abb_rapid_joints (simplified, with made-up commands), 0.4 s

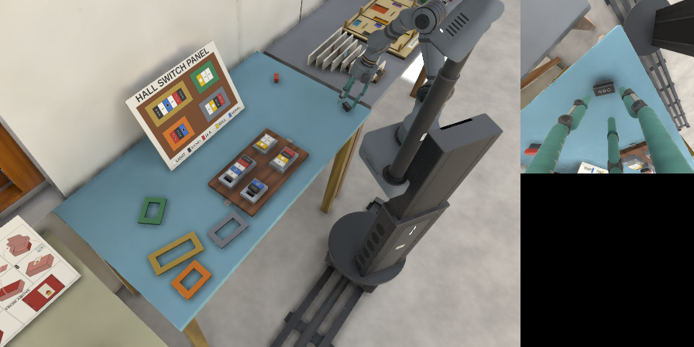R joints 49 -72 21 128 -137 -35 57, 419 76 1009, -3 29 -96, -82 -55 -15, 64. Torso joints 841. Base. Camera -592 906 2219, 53 -22 -82, -36 -93 1
MoveAbsJ [49.4,-71.6,21.3,127.9,-137.0,-34.9,56.7], v10, fine, tool0;
g_MoveTo 63.9;
Set_torso [841.1];
Set_base [0.0,0.0,0.0];

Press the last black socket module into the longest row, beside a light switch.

MoveAbsJ [49.2,-71.8,21.7,127.9,-136.9,-34.2,56.5], v10, fine, tool0;
Set_base [-0.1,0.0,0.0];
